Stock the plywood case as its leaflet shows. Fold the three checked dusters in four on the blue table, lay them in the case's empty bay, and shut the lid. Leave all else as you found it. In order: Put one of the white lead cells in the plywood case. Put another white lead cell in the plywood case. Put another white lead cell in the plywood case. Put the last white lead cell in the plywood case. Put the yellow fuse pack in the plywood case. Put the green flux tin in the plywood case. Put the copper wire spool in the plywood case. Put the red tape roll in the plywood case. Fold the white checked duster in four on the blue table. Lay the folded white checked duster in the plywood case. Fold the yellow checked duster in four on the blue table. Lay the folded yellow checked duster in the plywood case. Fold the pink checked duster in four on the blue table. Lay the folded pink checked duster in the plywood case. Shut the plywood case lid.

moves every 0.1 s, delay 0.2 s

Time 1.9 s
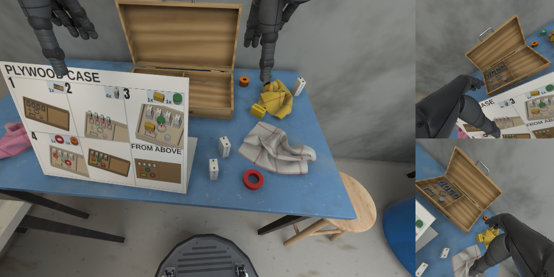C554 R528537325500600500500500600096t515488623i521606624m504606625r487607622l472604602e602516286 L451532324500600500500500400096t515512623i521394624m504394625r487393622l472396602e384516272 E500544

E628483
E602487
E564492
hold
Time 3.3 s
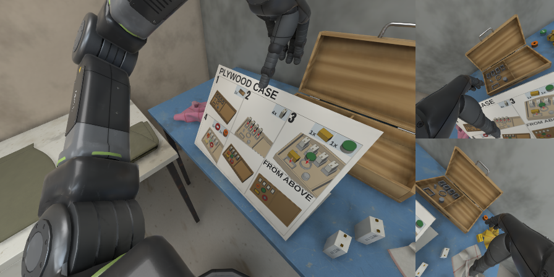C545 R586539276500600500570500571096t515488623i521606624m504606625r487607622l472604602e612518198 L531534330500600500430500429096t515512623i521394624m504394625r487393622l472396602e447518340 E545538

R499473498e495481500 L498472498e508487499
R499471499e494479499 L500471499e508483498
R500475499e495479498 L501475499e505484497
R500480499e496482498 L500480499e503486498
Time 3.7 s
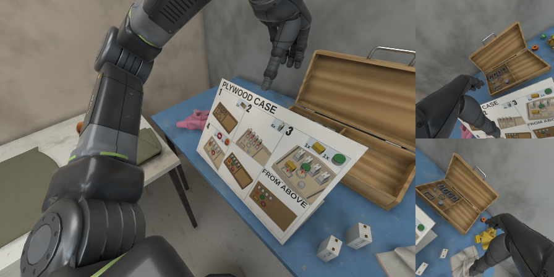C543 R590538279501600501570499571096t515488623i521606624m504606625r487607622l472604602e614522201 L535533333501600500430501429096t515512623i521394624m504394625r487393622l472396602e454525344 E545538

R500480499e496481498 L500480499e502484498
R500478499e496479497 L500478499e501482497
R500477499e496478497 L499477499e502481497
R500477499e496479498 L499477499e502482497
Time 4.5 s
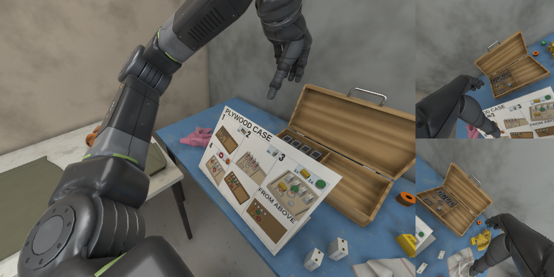C540 R597541286501600500571499571096t515488623i521606624m504606625r487607622l472604602e617525206 L542536340500600500430501429096t515512623i521394624m504394625r487393622l472396602e463531349 E545538

R500476499500500500500e497477498 L500476499500500500500e505482498
R500477499e497478500 L500477499e506483498
R500480499e498481500 L500480500e506486499
R500483500e499482499 L501483499e505488500
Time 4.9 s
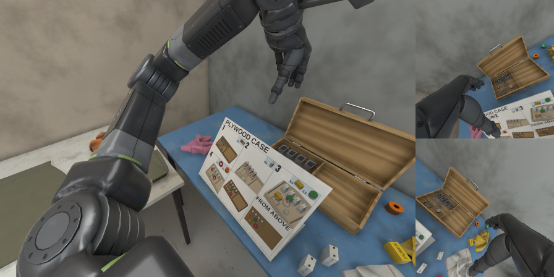C539 R599542289500600500571499571096t515488623i521606624m504606625r487607622l472604602e618527208 L545537343500600500429500429096t515512623i521394624m504394625r487393622l472396602e467534351 E545538

R500489500e500488499 L500489499500500500500e505494500
R500496499500500501500 Le504502501
L499499499
R499498499500500500500
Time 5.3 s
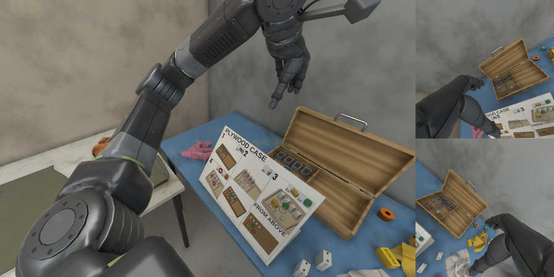C539 R601545290500600500571500571096t515488623i521606624m504606625r487607622l472604602e619528209 L546540345500600500430500429096t515512623i521394624m504394625r487393622l472396602e470538352 E545538

hold
hold
hold
E490503
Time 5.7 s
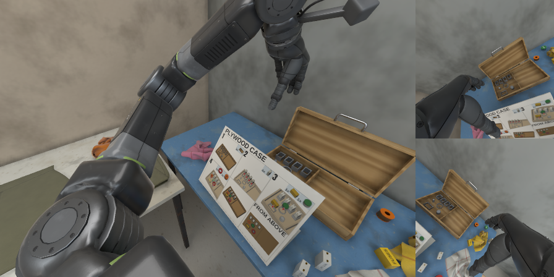C539 R601545290500600500571500571096t515488623i521606624m504606625r487607622l472604602e619528209 L546540345500600500430500429096t515512623i521394624m504394625r487393622l472396602e471539352 E545538

E465510
E431521
E396531
E370539
E356543
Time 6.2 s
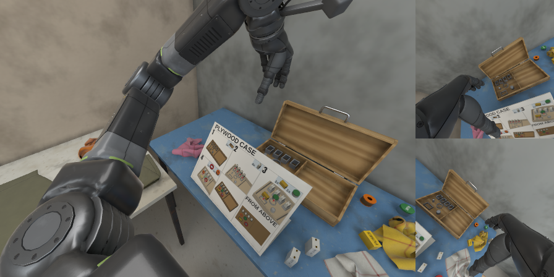C540 R594544301500600500563500578096t515488623i521606624m504606625r487607622l472604602e620527222 L534539349500600500438500422096t515512623i521394624m504394625r487393622l472396602e458538348 E539540

E358542
E375537
E405528
E443517
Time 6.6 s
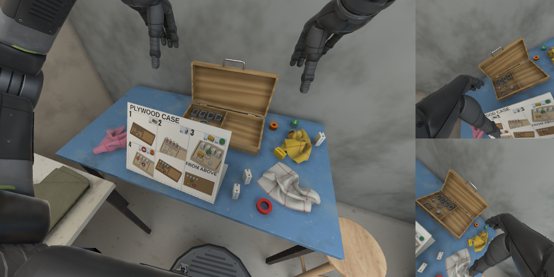C550 R543541342500600500513500599096t515488623i521606624m504606625r487607622l472604602e607524288 L466536352500600500487500401096t515512623i521394624m504394625r487393622l472396602e402535311 E507549

hold
hold
hold
hold
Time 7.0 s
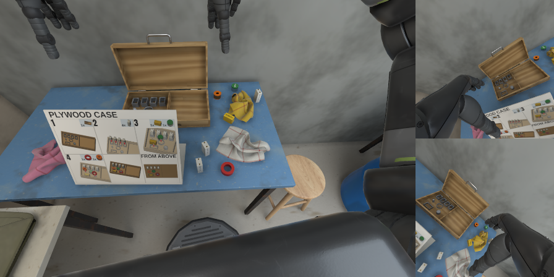C556 R506539351500600500481500598096t515488623i521606624m504606625r487607622l472604602e583522321 L430534336500600500519500402096t515512623i521394624m504394625r487393622l472396602e382533278 E489555

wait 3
Rr500498500
Ri501500500m501500500r500475500l501490505
Ri502500500m502500500r501445484l504460505
Ri502500500r502443458l507439483
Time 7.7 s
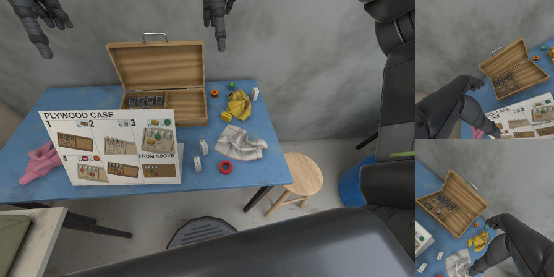C556 R504539351500600500480500598096t515488623i521606624m504606625r487604622l472604602e582522322 L429534336500600500521500402096t515512623i521394624m504394625r487393622l472396602e382533276 E488555

Rr502465448l506451456
Rr501489468l503479458
Rl500497478
Rr501500498l500501492
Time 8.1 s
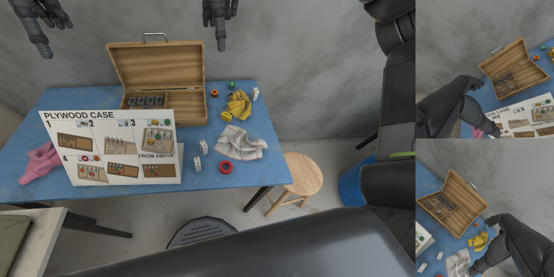C556 R504539351500600500480500598096t515488623i523605624m506606625r489540574l479538574e582522322 L429534336500600500521500402096t515512623i521394624m504394625r487393622l472396602e382533276 E488555

R501503498t500503501i500494501m500497500r500501496l500501496
R499520497500498500500t500509501i500488501m500491500r500501496
R498538495500496500500t500512501i500486500m500488500
R497550495500496500500t500511500i501488500m500488500
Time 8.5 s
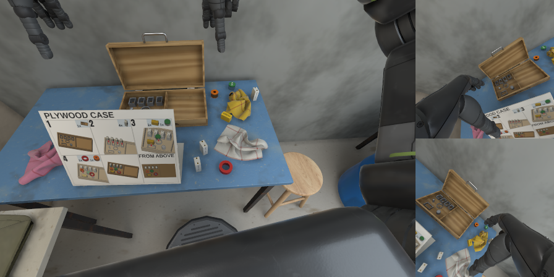C556 R504540351500600500479500598096t515490624i523601625m506604625r490540567l478539560e582522322 L429534336500600500521500402096t515512623i521394624m504394625r487393622l472396602e382533276 E488555

R496550494500496500500t500511500i501495500m500488500
R496550494500495500500t500506500i500496500m500495500
R496549494500495500500t500505500m501495500
R496549494500496501500t500507500i500496500r500500499l501500499
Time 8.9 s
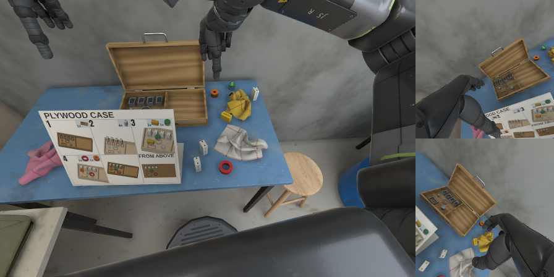C556 R503560349500600500474500596068t515505624i524588625m506588625r490540566l478539560e585531323 L429534336500600500521500402096t515512623i521394624m504394625r487393622l472396602e382533276 E488555

R496550494500496501500t500502500i500499500m500498500r501500500l501500500
R496550494500495500500r500500501
R496549495500495500500i500501500r500500501
R496549494500495500500
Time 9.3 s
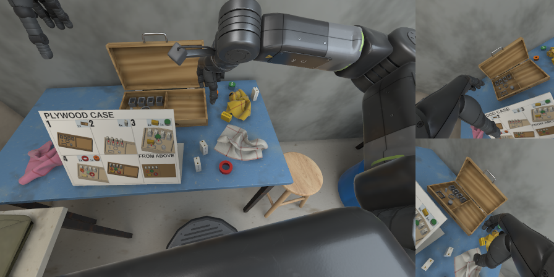C556 R501580348500600500468500595060t515510624i524584625m506585625r490540566l479539560e588542324 L429534336500600500521500402096t515512623i521394624m504394625r487393622l472396602e382533276 E488555

R496550494500496500500r500500499
R496550494500496500500
R496550494500496501500
R496550494500495501500
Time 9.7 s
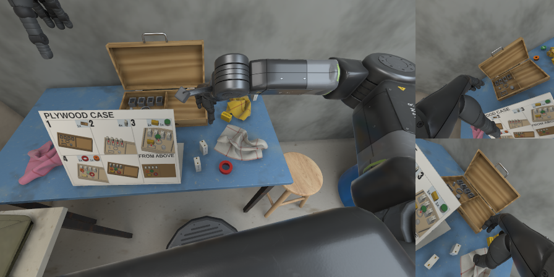C556 R499600346501600500462501592062t515509624i524585625m506585625r490540566l479539560e588552323 L429534336500600500521500402096t515512623i521394624m504394625r487393622l472396602e382533276 E488555

R496549495501495500500
R496549495501495500500
R496545494500496500500
R498528496
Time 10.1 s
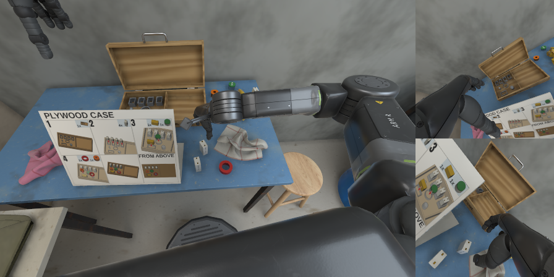C556 R497620344500600500456500590062t515509624i524585625m506585625r490540566l479539560e588563322 L429534336500600500521500402096t515512623i521394624m504394625r487393622l472396602e382533276 E488555

R500510498
hold
hold
hold
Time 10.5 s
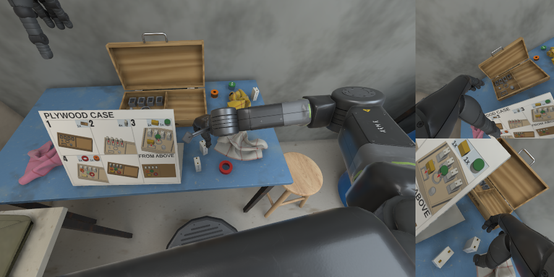C556 R496630343500600500453501588062t515509624i524585625m506585625r490540566l479539560e587569321 L429534336500600500521500402096t515512623i521394624m504394625r487393622l472396602e382533276 E488555

hold
hold
R501497499
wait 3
R500507500500499500500t500503500i500496500m500497500
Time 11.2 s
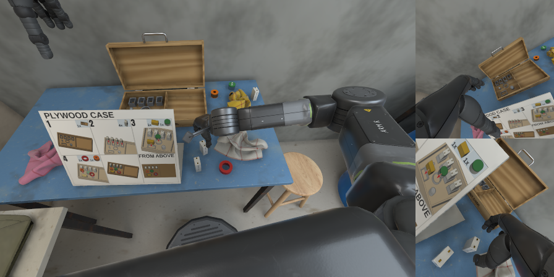C556 R497630343500600500453500588062t515509624i524585625m506585625r490540566l479539560e587569321 L429534336500600500521500402096t515512623i521394624m504394625r487393622l472396602e382533276 E488555

R500514501500498500500t500504500i500498500m500498500
R500518500t500515499i499493500m500493499r500500498l500500498
R500516500t500501500i500499500m500499500r500500501l500500499
R500515499t500510499i500493500m500494499r500500499l500500499
R501513499t500495500i500501500m500500501r500500501l500500501
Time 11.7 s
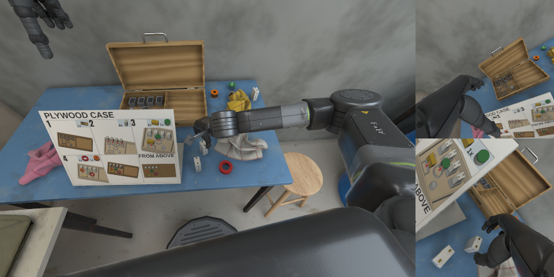C556 R496634343500600500452501588052t515515624i523581625m506582625r490540565l479539559e587571320 L429534336500600500521500402096t515512623i521394624m504394625r487393622l472396602e382533276 E488555

R501512499i500501500
R500512499m500502500
R500508499
hold
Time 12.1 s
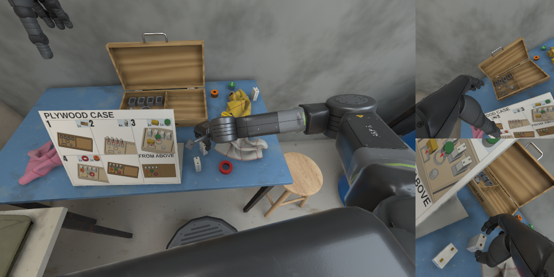C556 R497640343500600499452501588049t515516624i523579625m506580626r490540566l479539559e586574320 L429534336500600500521500402096t515512623i521394624m504394625r487393622l472396602e382533276 E488555

hold
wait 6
R500500500t500506500i500495500m500495500
R500501500
Rt500505500i500495500m500496500
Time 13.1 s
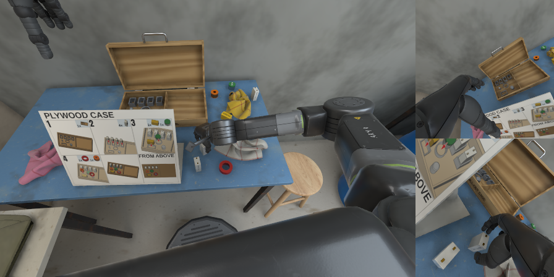C556 R496642343500600500452501588052t515513624i523580625m506580625r490540566l479539560e586575319 L429534336500600500521500402096t515512623i521394624m504394625r487393622l472396602e382533276 E488555

Rt500504500i500495500m500496500
Rt500503500i500495500m500496500
Rt500503500i500495500m500496500
Rt500504500i500495500m500496500
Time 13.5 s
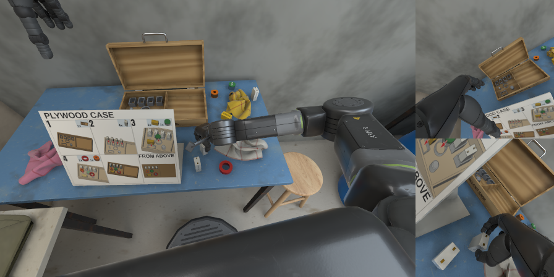C556 R496643343500600500452501588040t515519624i523573625m506575625r490540566l479539560e586576319 L429534336500600500521500402096t515512623i521394624m504394625r487393622l472396602e382533276 E488555

Ri500495500m500496500
Rt500499500i500500499m500496500
Rt500504499i500497499m500499499
Rt501513498i499494499m500497499r500500498l500500498
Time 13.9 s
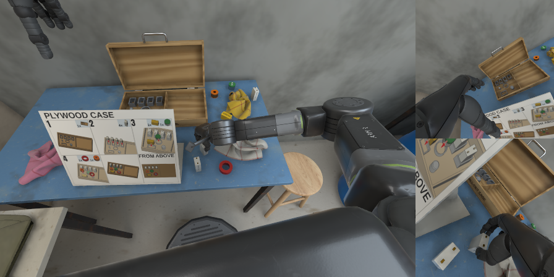C556 R496643343500600500452501588032t515522624i524569626m506570625r490540566l479539560e586576319 L429534336500600500521500402096t515512623i521394624m504394625r487393622l472396602e382533276 E488555

Rt502521495i499491498m500494497r500500497
Rt502520495i499490498m500492498r500500497l501500497
Rt502520495i499488497m500490497r500500497
Rr500500497l501501498
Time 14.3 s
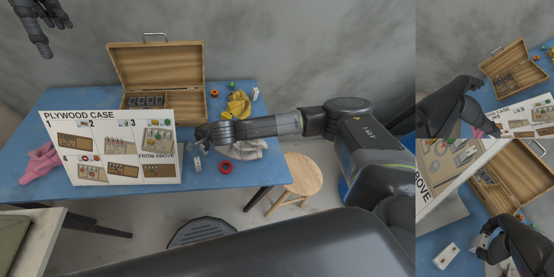C556 R496643343500600500452501588030t515524624i524568625m506569625r490540564l479539558e586576319 L429534336500600500521500402096t515512623i521394624m504394625r487393622l472396602e382533276 E488555

R500496500r500500497l501500498
R500491499m499491497r500500497l500500498
R501486500
R501484501i498489497r500501497l500500498
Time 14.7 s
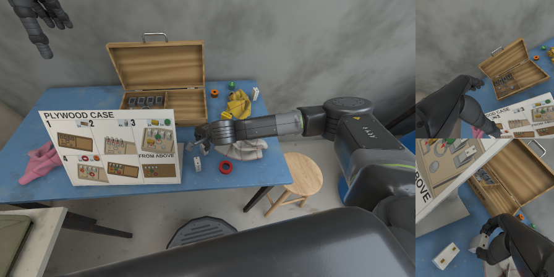C556 R496642344500600499452501588030t515523624i524568625m507569625r490540560l479540555e586576319 L429534336500600500521500402096t515512623i521394624m504394625r487393622l472396602e382533276 E488555

R502481503
R503477505
R505473508500502500500r499501499l500501499
R507470511500503500500
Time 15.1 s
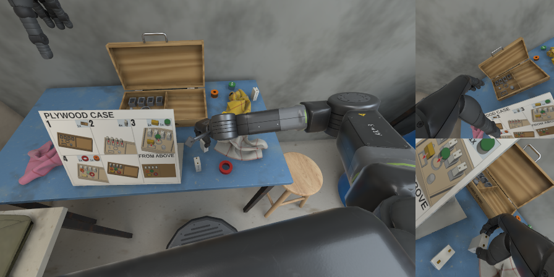C556 R497636344500600500452500588030t515523624i523568625m506569625r491541557l479539553e587573320 L429534336500600500521500402096t515512623i521394624m504394625r487393622l472396602e382533276 E488555

R507467512500504500500
R508465514500504500500r500501499l500501499
R508465514500504500500
R509465515500504500500
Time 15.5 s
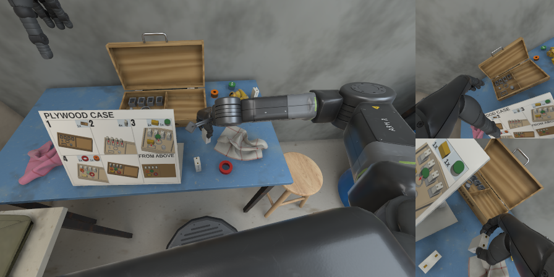C556 R499624349500600500455500589030t515523624i523568625m506569625r490542557l478541552e589566321 L429534336500600500521500402096t515512623i521394624m504394625r487393622l472396602e382533276 E488555

R507472511
R504484506
hold
R500498500501501500500
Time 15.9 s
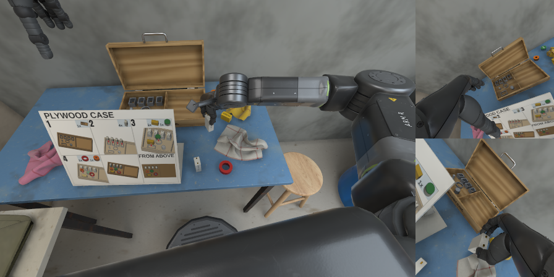C556 R502612354500600499459501591030t515523624i523568625m506569625r490542556l478541551e591559321 L429534335500600500521500402096t515512623i521394624m504394625r487393622l472396602e382533276 E488555

hold
hold
hold
hold
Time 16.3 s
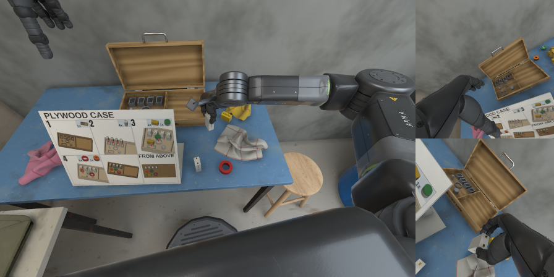C556 R502612354500600500460500592030t515523624i523568625m506569625r490542556l478541551e591559321 L429534335500600500521500402096t515512623i521394624m504394625r487393622l472396602e382533276 E488555

hold
R500500498
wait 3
R501496506500506500500
R501493512500512500500
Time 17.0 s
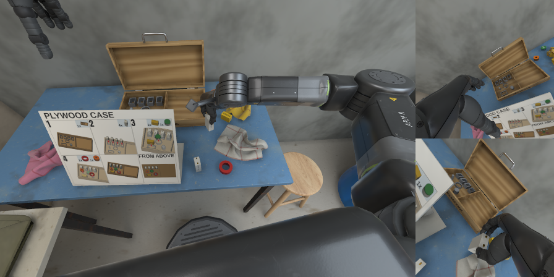C556 R502612354500600500460500592030t515523624i523568625m506569625r490542556l478541551e591559321 L429534335500600500521500402096t515512623i521394624m504394625r487393622l472396602e382533276 E488555

R501491517500516500500
R501492517500516500500
R501493517500516500500
R501493516500516500500
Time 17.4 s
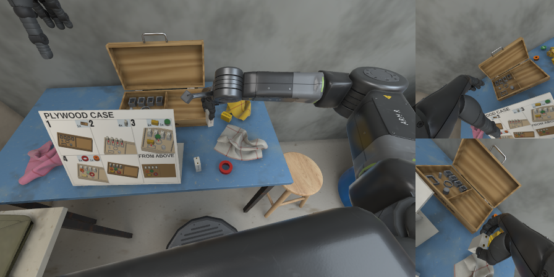C556 R502610359500600500475500597030t515523624i523568625m506569625r490542556l478541551e588559323 L429534336500600500521500402096t515512623i521394624m504394625r487393622l472396602e382533276 E488555

R501492516500516500500
R501492516501516500500
R501492516501516500500
R501492516501516500500
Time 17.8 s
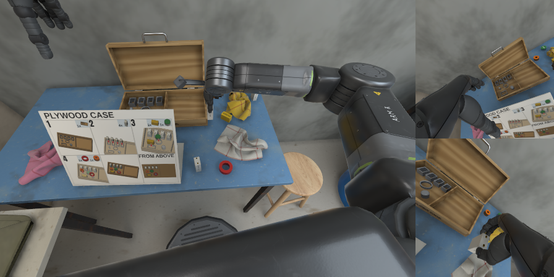C556 R502608366500600499497501600030t515523624i523568625m506569625r490542556l478541551e582558325 L429534335500600500521500402096t515512623i521394624m504394625r487393622l472396602e382533276 E488555

R501492516500516500500
R501493515500515500500
R501495510500510500500
hold
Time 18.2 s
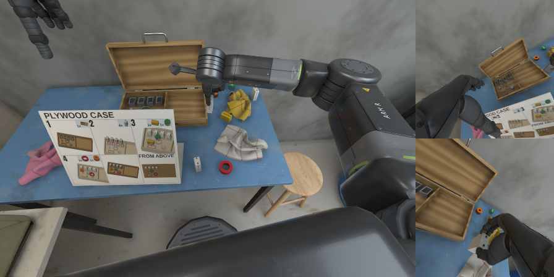C556 R503605373500600500519500598030t515523624i523568625m506569625r490542556l478541551e576557327 L429534335500600500521500402096t515512623i521394624m504394625r487393622l472396602e382533276 E488555

hold
hold
B503502503
B510508511
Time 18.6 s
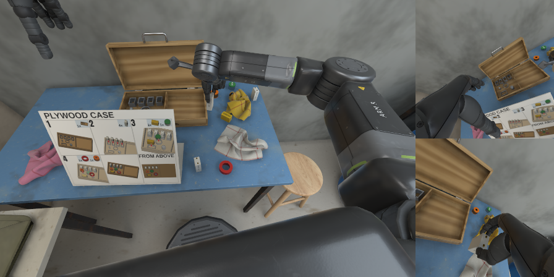C556 R503605375500600500525500597030t515523624i523568625m506569625r490542556l478541551e573557328 L429534335500600500521500402096t515512623i521394624m504394625r487393622l472396602e382533276 E488555

B521517524
R497500501 B532527536
B540535546
L493503504499500499500 B546540552
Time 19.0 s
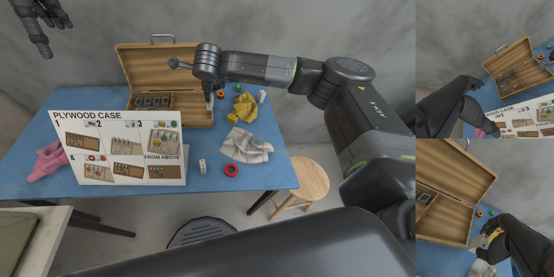C555 R502604375499600500525500597030t515523624i523568625m506569625r490542556l478541551e574557327 L429533336499600501521501402096t515512623i521394624m504394625r487393622l472396602e381533278 E488555

R498499500500500499500 B549543556
B548542556
B544538551
B538533544
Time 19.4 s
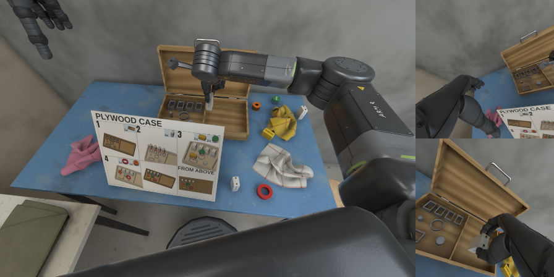C556 R503605375500600500525500597030t515523624i523568625m506569625r490542556l478541551e578557324 L429535335500600499521499402096t515512623i521394624m504394625r487393622l472396602e385533276 E488555

L504496495 B531526535
B520517523
B509508511
R504499499
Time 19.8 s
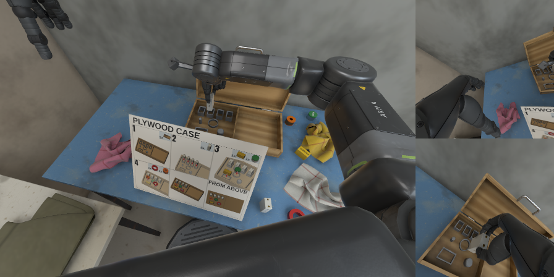C556 R504605374500600500525500597030t515523624i523568625m506569625r490542556l478541551e577556325 L430535335501600500521499402096t515512623i521394624m504394625r487393622l472396602e385533275 E488555

hold
hold
hold
hold
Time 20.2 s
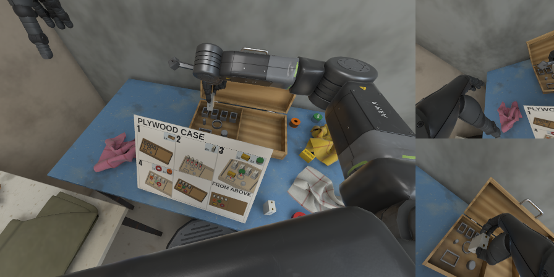C556 R503604374500600500525500597030t515523624i523568625m506569625r490542556l478541551e574557328 L430534335500600500520500402096t515512623i521394624m504394625r487393622l472396602e381533277 E488555

Rt501520494r500501500
hold
hold
hold
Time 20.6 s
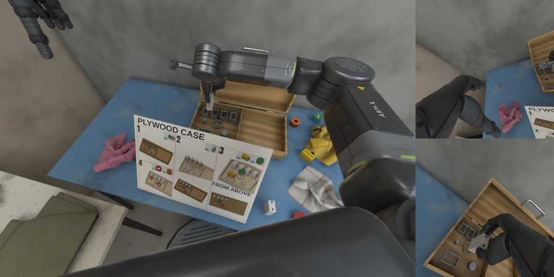C556 R503605375500600500525500597030t515524624i523568625m506569625r490543556l478541551e574557328 L429535335500600499520499402096t515512623i521394624m504394625r487393622l472396602e382533276 E488555

hold
R498511514500501500500
R495522529500502500500
R494530537501502500500
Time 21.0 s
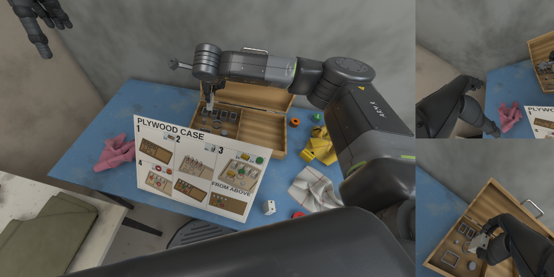C556 R503605375500600500525500597030t515524624i523568625m506569625r490543556l478541551e573557328 L429534335500600500521500402096t515512623i521394624m504394625r487393622l472396602e382533276 E488555

R494528537501502501500
R495528532501502501500
R496526528501502501500
R497524520
